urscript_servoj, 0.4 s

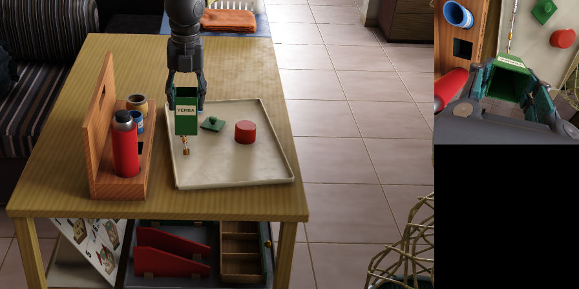R joints 116 16 60 89 117 71 141, 775 59 186, -1 0 -100, -98 -20 1, 53. Torso joints 592. Camera 502 1185 838, 14 -82 -56, -98 -19 3
servoj([2.0187, 0.2741, 1.0556, 1.5602, 2.0440, 1.2320, 2.4577])
rq_move(133)
set_torso([0.592])

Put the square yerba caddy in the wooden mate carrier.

servoj([1.9288, 0.1447, 1.0692, 1.2222, 2.0716, 1.3080, 2.2776])
rq_move(144)
